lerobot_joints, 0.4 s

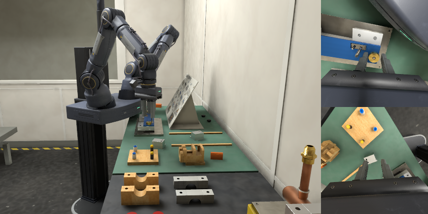R joints -23 34 -46 95 6 54 76, 475 -312 161, 0 0 -100, -100 9 0, 34. L joints -7 44 34 134 -67 43 -46, 262 48 70, 0 0 -100, -58 81 0, 34. Torso joints 582. Base. Camera 1017 -1212 449, -46 86 -24, 88 47 0
{"right_j1.pos": -22.7, "right_j2.pos": 34.4, "right_j3.pos": -45.8, "right_j4.pos": 94.9, "right_j5.pos": 5.9, "right_j6.pos": 53.9, "right_j7.pos": 75.5, "right_grip.pos": 31, "left_j1.pos": -6.5, "left_j2.pos": 44.0, "left_j3.pos": 33.7, "left_j4.pos": 134.4, "left_j5.pos": -66.5, "left_j6.pos": 43.3, "left_j7.pos": -45.8, "left_grip.pos": 31, "t1.pos": 581.9, "forward.pos": 0.0, "left.pos": 0.0, "turn_left.pos": 0.0}

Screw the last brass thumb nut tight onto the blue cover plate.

{"right_j1.pos": -22.7, "right_j2.pos": 34.4, "right_j3.pos": -45.8, "right_j4.pos": 94.9, "right_j5.pos": 5.9, "right_j6.pos": 53.9, "right_j7.pos": 75.5, "right_grip.pos": 31, "left_j1.pos": -15.1, "left_j2.pos": 40.9, "left_j3.pos": 24.0, "left_j4.pos": 134.3, "left_j5.pos": -60.6, "left_j6.pos": 37.2, "left_j7.pos": 1.2, "left_grip.pos": 31, "t1.pos": 581.9, "forward.pos": 0.0, "left.pos": 0.1, "turn_left.pos": 0.0}
